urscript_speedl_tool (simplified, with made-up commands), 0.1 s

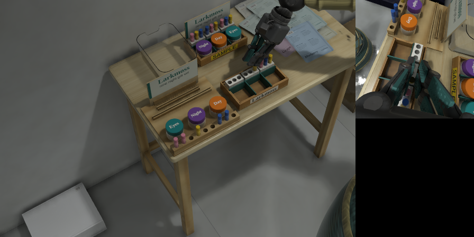R 161 1214 1087, -49 82 -29, -51 0 86, 12. Camera 1324, -5 81 58, 100 6 0

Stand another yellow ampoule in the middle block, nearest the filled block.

speedl(in_tool([-0.016, 0.003, 0.019, 0.00, 0.00, 0.00]), a=5)
rq_move(236)
